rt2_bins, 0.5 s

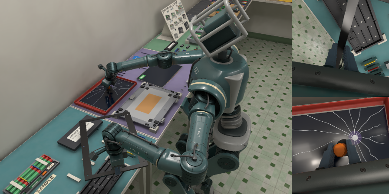R 695 -54 51, 42 -27 -86, -8 -96 26, 28. L 304 511 101, 0 0 -100, 64 -77 0, 16. Base. Camera -59 1031 937, 33 -73 -60, -92 -40 -1

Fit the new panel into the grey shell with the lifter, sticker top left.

0 126 125 139 129 128 128 254 128 128 128 128 128 128 255 128 128 128
